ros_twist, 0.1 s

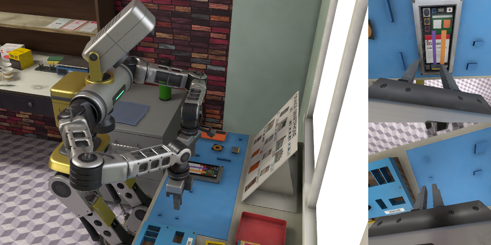R 405 -252 72, 0 0 -100, -1 100 0, 14. L 370 32 49, 0 0 -100, -25 -97 0, 54. Base. Camera 658 -1200 994, -21 82 -53, 97 26 2

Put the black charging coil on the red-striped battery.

right_twist: {linear: {x: 0.000, y: 0.000, z: 0.000}, angular: {x: 0.00, y: 0.00, z: 0.00}}
right_gripper: {position: 0.014}
left_twist: {linear: {x: 0.080, y: 0.144, z: 0.004}, angular: {x: -0.01, y: 0.00, z: -1.24}}
left_gripper: {position: 0.055}
cmd_vel: {linear: {x: 0.000, y: 0.000}, angular: {z: 0.00}}
